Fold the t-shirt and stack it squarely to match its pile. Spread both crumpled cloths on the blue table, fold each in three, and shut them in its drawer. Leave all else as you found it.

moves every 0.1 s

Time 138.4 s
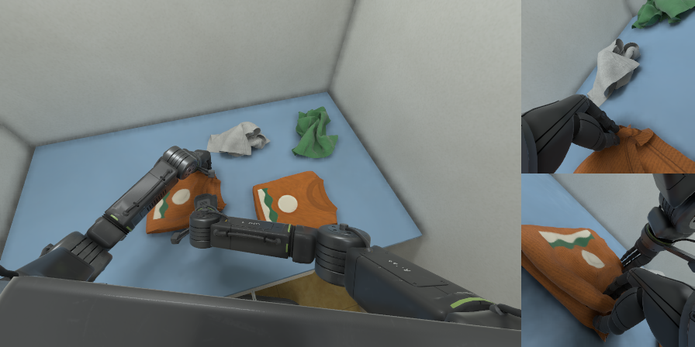C558 R457668320497599512472488595028t513518605i518558606m503558605r490557602l476576591e538611275 L454666358500600500485500401000t513471606i521460605m502458607r490462602l477460592e415612269 E506557

R500501502t499505500i500494500m500495500r500494500
R500500502t499505500i500493500m500495500r500494500
R499500502t499505500i500493500m500495500r500494500
R500500503t500505500i500493500m500495500r500494500
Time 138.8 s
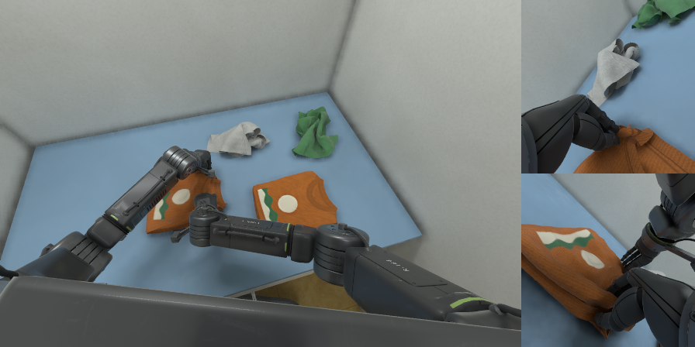C558 R457668321497599512472488595016t512523605i518551606m503552605r490549603l476576591e538610275 L454666358500600500485500401000t513471606i521460605m502458607r490462602l477460592e415612269 E506557

R500501503t500505500i500493500m500495500r500494500
R500501503t500506500i500493500m500494500r500494500
Rt500506500i500492499m500494500r500494499
R500500502t500507500i500492498m500494500r500494499
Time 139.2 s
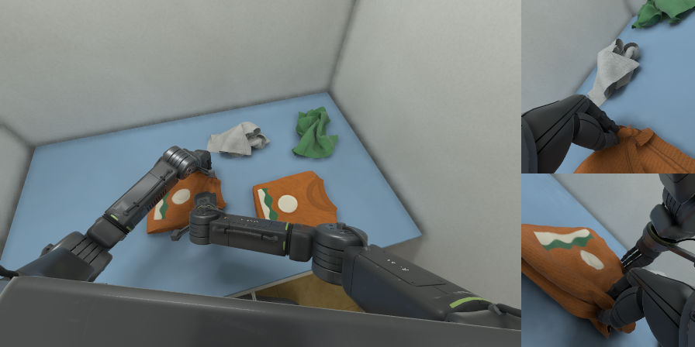C558 R457668322497599512472488595006t512526605i518544606m503546606r490542603l476576591e537610275 L454666358500600500485500401000t513471606i521460605m502458607r490462602l477460592e415612269 E506557

Rt500508499m500494499
R500501501t500504498m500494499
Rt501513496i499495498m500497498l501499500
Rt501519494i499492497m501496498l501498501
